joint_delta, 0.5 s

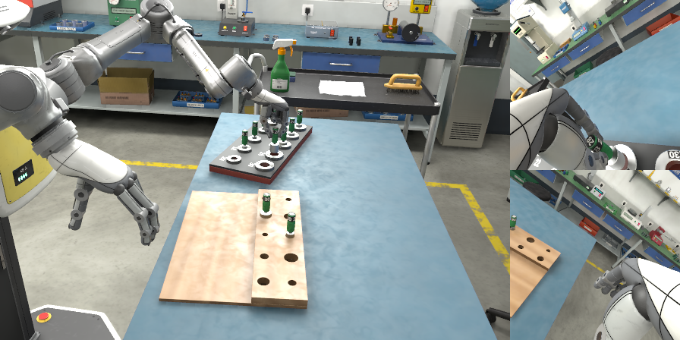R joints 51 94 -16 115 -91 87 -142, 495 -354 262, 0 0 -100, 100 0 0, 104, tips 9 -10 133, 25 112 135, 7 113 135, -11 113 131. L joints 103 85 -117 115 54 -54 92, 669 430 109, 6 3 -100, -91 -40 -7, 5, tips 16 -35 133, 20 -63 136, 7 -49 68, -11 -46 60. Torso joints 591. Base. Camera 795 -954 694, -12 88 -46, 99 15 3

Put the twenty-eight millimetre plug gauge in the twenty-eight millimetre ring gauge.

L481494499500470502521495t510480493i501520492m500500500r500500500 B500500500
